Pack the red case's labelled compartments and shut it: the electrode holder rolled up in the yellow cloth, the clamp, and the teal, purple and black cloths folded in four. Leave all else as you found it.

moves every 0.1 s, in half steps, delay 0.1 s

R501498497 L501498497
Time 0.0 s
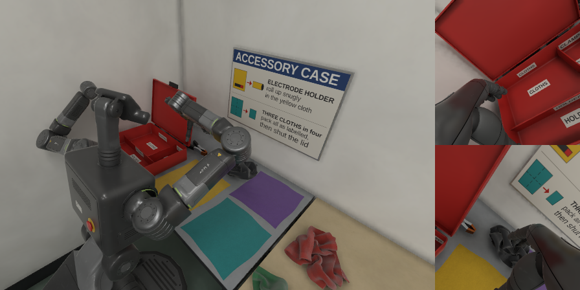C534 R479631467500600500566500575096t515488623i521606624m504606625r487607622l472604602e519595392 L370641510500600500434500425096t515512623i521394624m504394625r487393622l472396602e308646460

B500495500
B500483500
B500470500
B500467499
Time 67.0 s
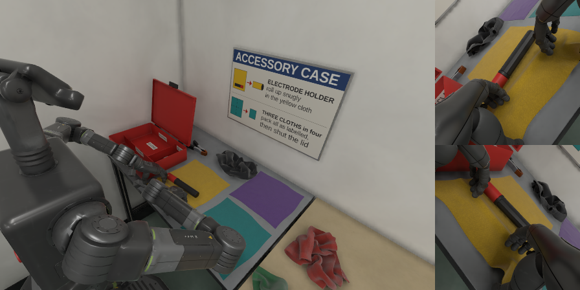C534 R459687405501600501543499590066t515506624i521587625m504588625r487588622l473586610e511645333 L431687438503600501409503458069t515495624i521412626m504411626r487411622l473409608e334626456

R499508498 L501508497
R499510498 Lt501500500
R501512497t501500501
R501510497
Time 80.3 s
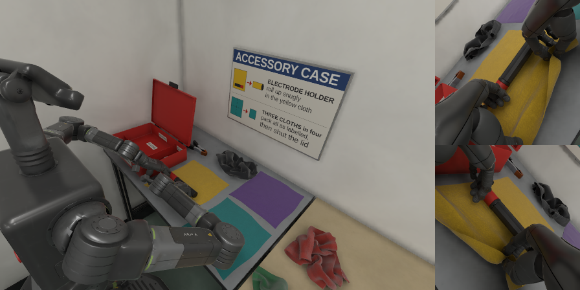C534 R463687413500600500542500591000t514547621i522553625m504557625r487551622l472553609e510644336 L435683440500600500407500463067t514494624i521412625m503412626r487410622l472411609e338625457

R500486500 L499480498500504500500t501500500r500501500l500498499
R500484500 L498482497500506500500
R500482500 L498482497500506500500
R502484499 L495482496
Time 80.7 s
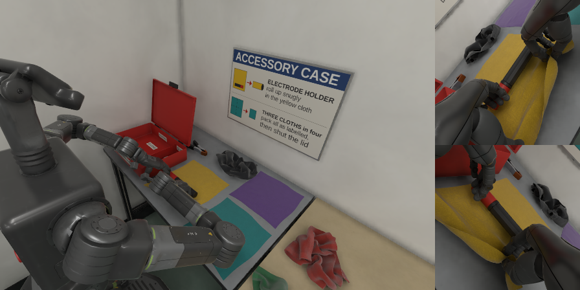C534 R463685414500600500543500591000t514547621i522553625m504556625r487551622l472553609e511643337 L434680440500600500406500466070t515496624i521411625m503411625r487410622l473411609e337623458

R502484499 L493486492500502500500
R502484499 L489488490
R500482500 L489488490
R500482500 L489488490
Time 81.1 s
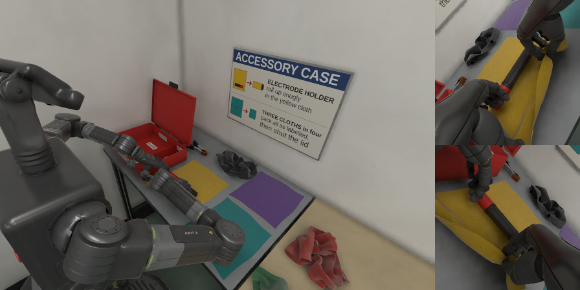C534 R463682414500600500543500590000t514547621i522553625m504556625r487551622l472552609e511641338 L432677439500600500405500468070t515496624i521411625m503411625r487410622l473412610e335621457

R500482500 L489490490
R502484499 L488490488
R502484499 L488490488
R502484499 L489490490
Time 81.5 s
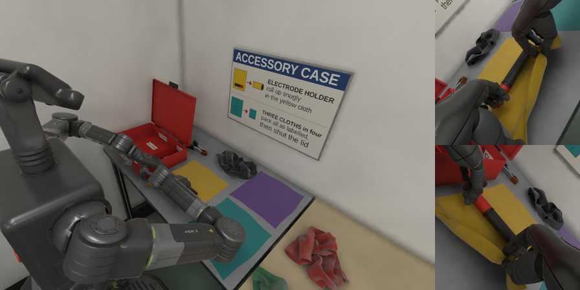C534 R463678414500600500542500591000t514547621i522553625m504556625r487551622l472552609e511640339 L430675437500600500405500468070t515496624i521411625m503411625r487410622l473412610e333620457

R502486499 L490490492
R501488497 L491492494
R501492497 L494492494
R500494500
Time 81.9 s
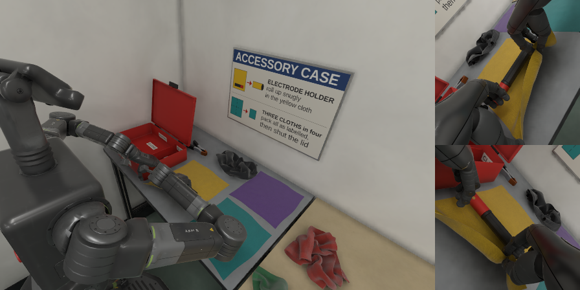C534 R463676414500600500542500591000t514547621i522553625m504556625r487551622l472552609e512639339 L428673436500600500405500468070t515496624i521411625m503411625r487410622l473412610e331619456

L500496496
hold
hold
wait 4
L504500495t500501500i500499500m501499500r500499500l499496499
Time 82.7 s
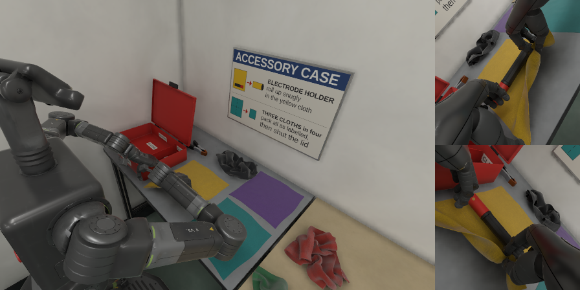C534 R463675415500600500542500591000t514547621i522553625m504556625r487551622l472552609e512639339 L428673435500600500405500468070t515496624i521411625m503411625r487410622l473412610e331619456

L509500492t500507500i500494500m501493500r500493500l499491497
L516502488i500493500m500493500r500492500l499491496
L521502488t500506500
L519506489m500498500r500498500
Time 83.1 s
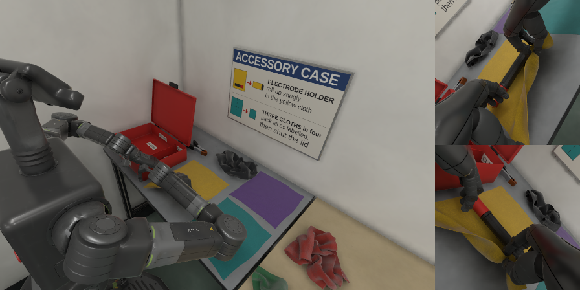C534 R463675415500600500542500591000t514547621i522553625m504556625r487551622l472552609e512639339 L431674434500600500405500468083t515502624i521404625m504404625r487403622l472405607e335621457

R501498497 L516508488
L513514490
L509518492
L504522495
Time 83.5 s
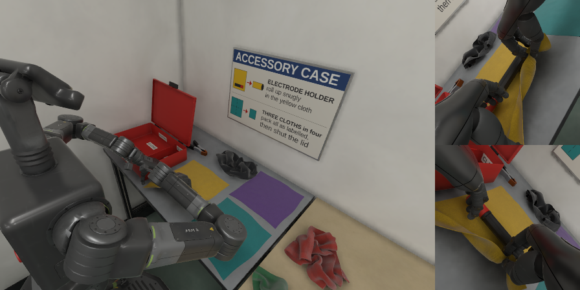C534 R463675414500600500542500591000t514547621i522553625m504556625r487551622l472552609e512639339 L433677432500600500405500468085t515503624i521404625m504403625r487402622l473406607e338624458

L502524496e504506500
L501524497
L502522496
L501524497
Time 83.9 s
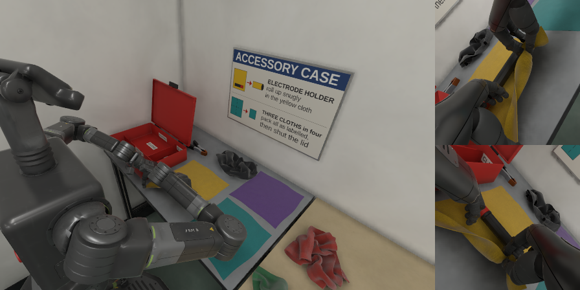C534 R463675414500600500542500591000t514547621i522553625m504556625r487551622l472552609e512639339 L434682432500600500405500468085t515503624i521404625m504403625r487403622l473406607e339625457

L502522499
L501516497
L501510497
L501506497
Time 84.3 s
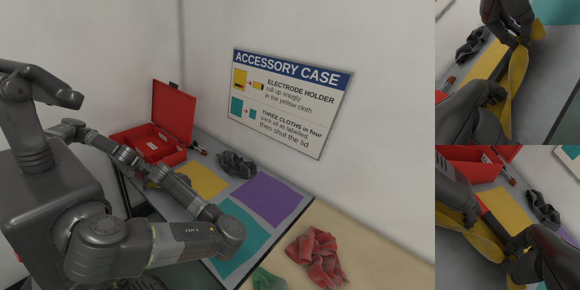C534 R463675414500600500542500591000t514547621i522553625m504556625r487551622l472552609e512639339 L434686432500600500405500468085t515503624i521404625m504403625r487403622l473406607e339627457

hold
L501498497
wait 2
Lt500497500i500502500m500501500r500502500l500498499
Lt500492501i500505501m500502500
Lt500496500i500504500m500504500r500504500l499500500
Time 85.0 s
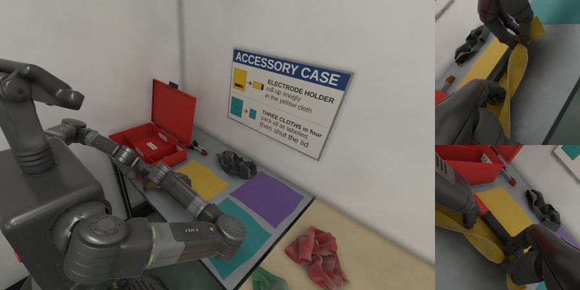C534 R463675414500600500542500591000t514547621i522553625m504556625r487551622l472552609e512639339 L434686432500600500405500468080t515500625i521406625m504404625r487404622l473406607e339628457

L502498499t500494501i500504501m500502500r500507500l499503501
L504498500t500500499i500501500m500502500r500501500l499501501
L504498500t499500500r500504500l500501500
L504498500t500495500i500503500m500502500r500504500
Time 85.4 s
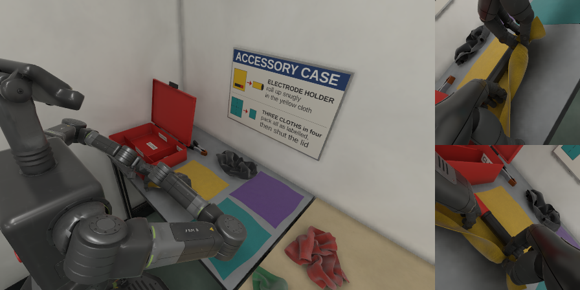C534 R463675414500600500542500591000t514547621i522553625m504556625r487551622l472552609e512639339 L435686432500600500405500468074t515497625i521409626m504407625r487408622l472410609e340628457

L504498500t500498500i500500499m500502500r500501500
Lt500497500i500503500m500505500r500504500l500502501
L504498500t500497500i500504500m500505500
Li500505500m500505500r500505500l500505500
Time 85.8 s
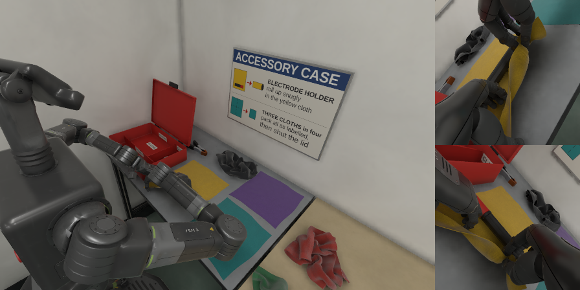C534 R463675414500600500542500591000t514547621i522553625m504556625r487551622l472552609e512639339 L435686432500600500405500468068t515494625i521411625m504411625r487412622l472411609e340628457

L504498500t500497500i500504500m500505500r500504500
Lt500497500i500504500m500505500r500505500l500503499
L504498500t500497500i500505500m500505500l500502500
Lt500497500m500505500r500505500l500504500
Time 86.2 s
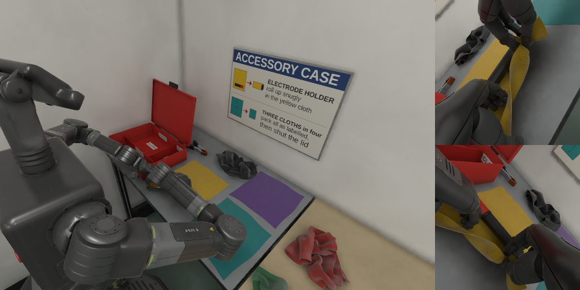C534 R463675414500600500542500591000t514547621i522553625m504556625r487551622l472552609e512639339 L436686432500600500405500468058t515490625i521417626m504417625r487418622l473416609e341628457

L504498500t500497500i500504500m500504500r500503500
Lt500496500i500505500m500505500r500504500l500504500
L504498500
L504498500t500496500i500505500m500505500r500505500l500504500
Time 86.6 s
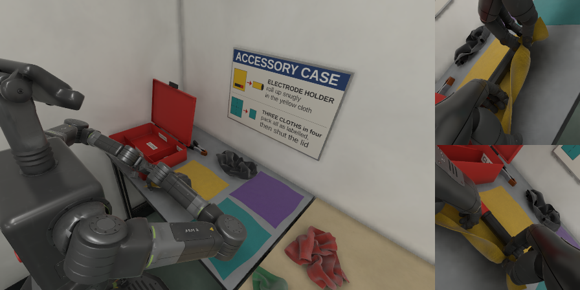C534 R463675414500600500542500591000t514547621i522553625m504556625r487551622l472552609e512639339 L437686433500600500405500468049t515486625i521423626m504423625r487422622l473420609e342628457

L504496500t500496500
L503496498t500496500i500505500m500505500r500505500l500505500
L503498498t500495500
L504498500t500495500i500505500m500504500r500504500l500505500
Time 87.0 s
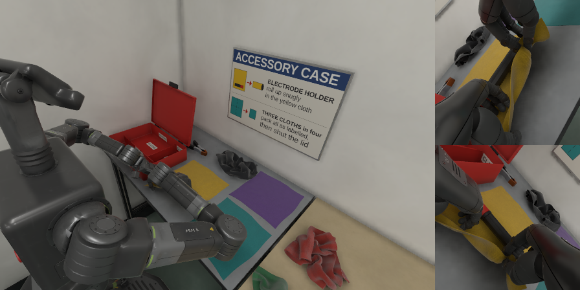C534 R463675414500600500542500591000t514547621i522553625m504556625r487551622l472552609e512639339 L438686433500600500405500468038t515481625i521429626m504429625r487428622l473426609e343628457

L504498500t500494500
L504498500t500495500i500504500m500504500r500504500l500504500
Lt500498500i500501500m500501500r500504500l500504500
L503498501t500490498i500506499m500503499r500507500l500507500
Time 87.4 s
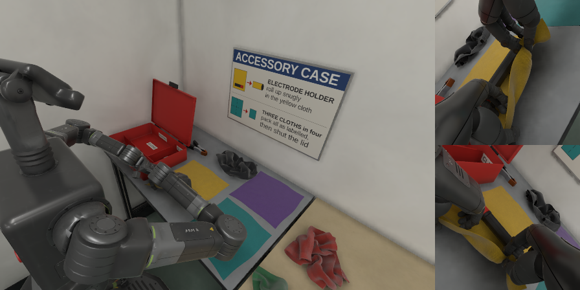C534 R463675414500600500542500591000t514547621i522553625m504556625r487551622l472552609e512639339 L438686433500600500405500468028t515475625i521433626m504432625r487433622l472431609e343629458

L504498500t501482495i500510497m500505498r500506500l500506500
L504498500t502479493i500512497m500507498
L503498498t501485495i500509498m500506499r500503500l500503500
L503496498r500503500
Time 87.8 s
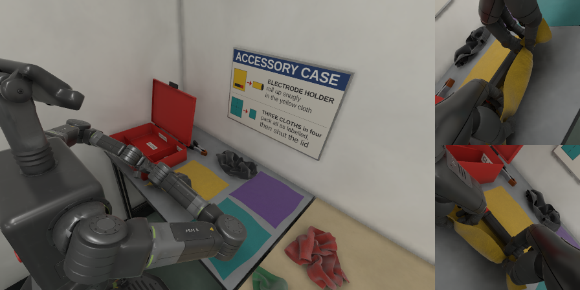C534 R463675414500600500542500591000t514547621i522553625m504556625r487551622l472552609e512639339 L439686433500600500405500468001t516457619i521443623m504439623r487439622l472437609e344629458

L503498498t500495499i500505499m500503500r500503500l500503500
L504498500t501494498i499507498m500503500r500503500l500503500
Lt501493498m500504500r500503500l500503500
L504498500i499508497r500503500l500503500
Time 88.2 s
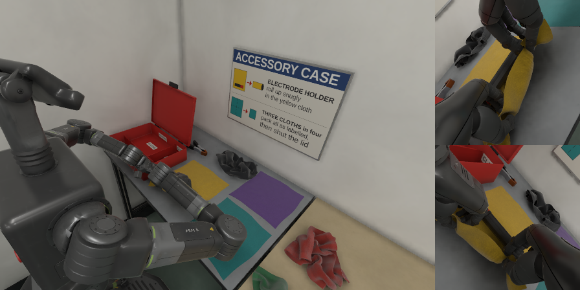C534 R463675414500600500542500591000t514547621i522553625m504556625r487551622l472552609e512639339 L440686434500600500405500468000t516456620i521443624m504441624r487442622l472440609e344629458

Lt501492497i500509497m500503499r500503500
L504498500t501491497i500510497m500503499l500502500
Ll500502500
L502498499m500503499r500501500
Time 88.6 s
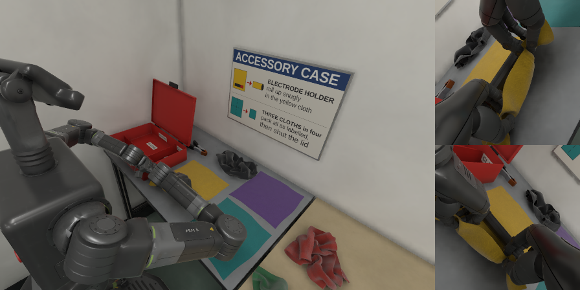C534 R463675414500600500542500591000t514547621i522553625m504556625r487551622l472552609e512639339 L441686434500600500405500468000t516456621i521442625m504443624r487445622l472443609e345629458

Lt501490496i500511496m500504498r500502500l500502500
Lm500504499
hold
hold
Lt500489496i498511496
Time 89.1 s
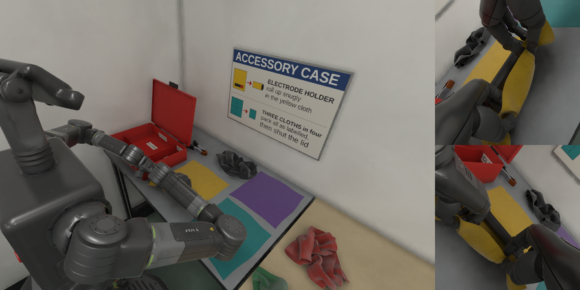C534 R463675414500600500542500591000t514547621i522553625m504556625r487551622l472552609e512639339 L441686434500600500405500468000t516456621i521442625m504444624r487448622l472446609e345629458

Lm500504498
Li499512496r500501500l501501500
hold
Lt501489495
Lt501488495m500505498l500501500
hold
Lr500501500
Li498513495
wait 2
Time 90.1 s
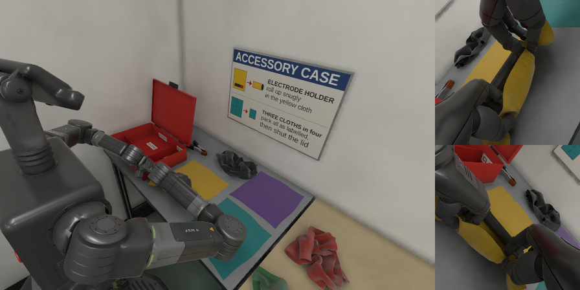C534 R463675414500600500542500591000t514547621i522553625m504556625r487551622l472552609e512639339 L441686434500600500405500468000t517456621i521443625m503445624r487449622l473447609e345629458

hold
hold
hold
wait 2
R504496500498500501500 L503494501
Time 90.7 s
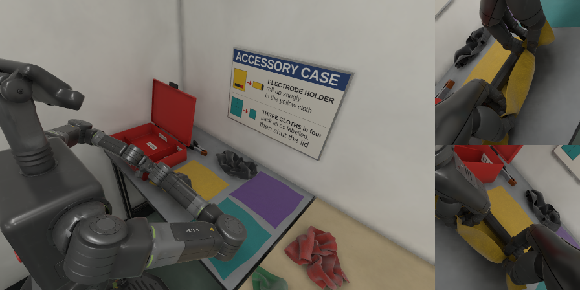C534 R463675414500600500542500591000t514547621i522553625m504556625r487551622l472553609e512639339 L441686434500600500405500468000t516456621i520442625m503445624r487449622l473447609e345629458

R507492500498500504500 L504490502498498501500
R512486504494500506500 L506484506496498505500
R515486505492500507500 L508480509496498505500
R517486509491500508500e508480505 L509476511496498505500
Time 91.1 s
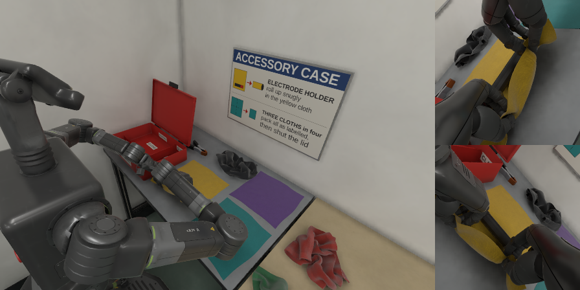C534 R465674415497600496542505590000t514547621i522553625m504557625r487551622l472552609e512637340 L442684435498600498406497467000t516456621i520442625m503446624r487449622l473447609e347627459

R518486510491502508500 L508476509494496506500
R519484512492502507500 L509476511494496506500
R519488512492500507500 L511476510494496506500
R522490513492500507500 L510478513494496506500
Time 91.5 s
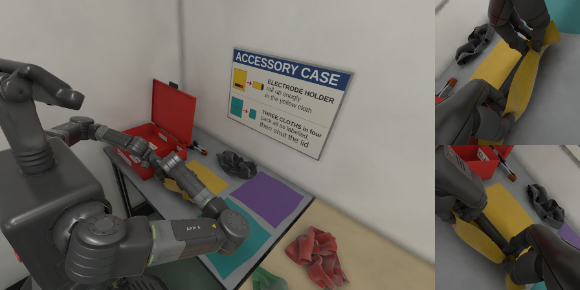C534 R469671418491599490543513590000t514548621i522553625m504557625r487551622l472552609e514634341 L444679438494600493407492465000t516456621i520443625m503446624r487449622l473447609e349625460

R522492513492502507500i497482491 L510480513494496506500e514482508
R521492515492502507500 L511484514494498506500
R522494517492500507500 L513484513492498507500
R522496517494500506500 L514486515491496508500
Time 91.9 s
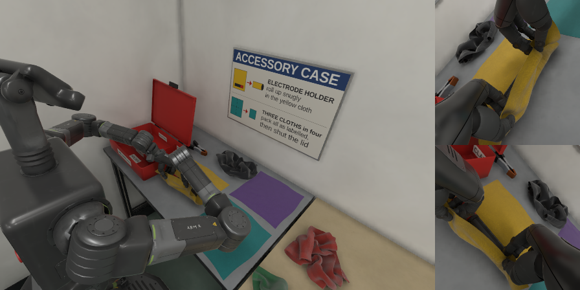C534 R473670421487598485543519588000t514548621i522553625m504557625r487551622l472552609e514633342 L445676441490599489408487463000t516456621i520443625m503446624r487449622l473447609e352622461

R521498515494502506500 L515488517492496510500
R521500515494502506500 L515492517494496509500
R521502515492502507500 L515494517492496507500
R521506515491502505500 L515496517492496507500
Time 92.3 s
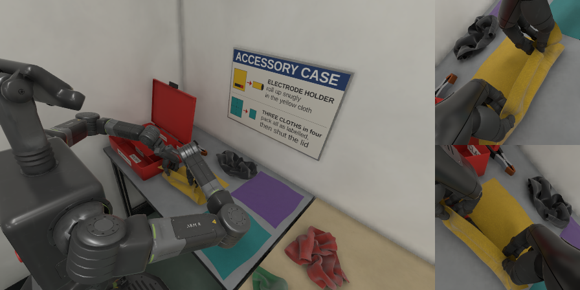C534 R478670425481596480542527587000t514548621i522553625m504557625r487551622l472552609e513632344 L449675445484597482410478462000t516456621i520443625m503446624r487449622l473447609e357621462

R521508515491500505500 L515496517492496510500
R520510514494500506500 L514498515492498510500
R520510514494502506500 L514502515492498510500
R520514514492502507500 L515504517492498507500
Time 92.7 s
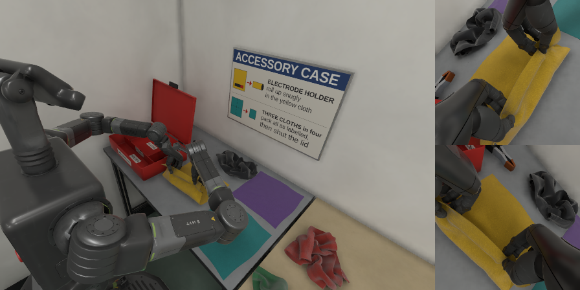C534 R481673428477594474541533585000t514548621i522553625m504557625r487551622l472552609e512631347 L452675448478594475413470462000t516456621i520442625m503446624r487449622l473447609e363620462

R520514514491500505500 L515504517492498507500
R518514515491500505500 L512506516492498510500
R520514514493502504500 L512506516492498510500
R520512514494502506500r500499500 L512504516494498509500
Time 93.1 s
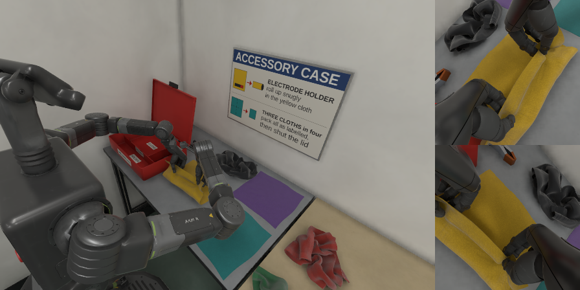C534 R485676432472591469540540582000t514548621i522553625m504557625r487551622l472552609e509631350 L455676451473591469415462463000t516456621i520442625m503446624r487449622l473447609e368621462

R518512510493502504500l500499500 L511504514495498508500
R516508507495500503500e493490516 L509504511496498505500
R512506504497500502500 L505502509496500505500
R510502501
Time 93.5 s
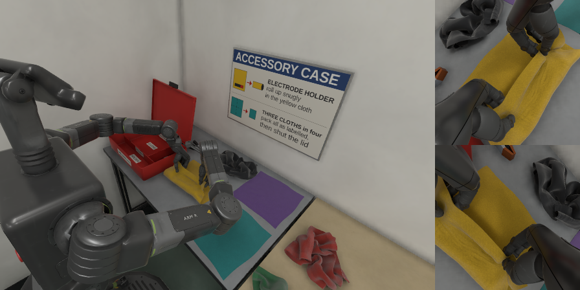C534 R487678434469589466538545581000t514548621i522553625m504557625r487550622l472552609e508630353 L457677454469588465417457464000t516456621i520442625m503446624r487449622l473447609e373621461

hold
hold
hold
R499498498500500500500 L499498498500500500500
hold
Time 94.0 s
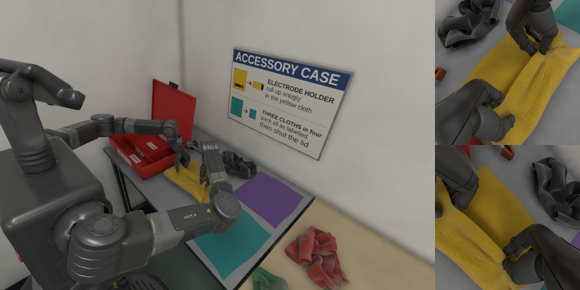C534 R488678435469589466538545581000t514548621i522553625m504557625r487550622l472552609e508630353 L457677454469588465418456464000t516456621i520442625m503446624r487449622l473447609e373621461

L499498498
hold
R499498498
hold
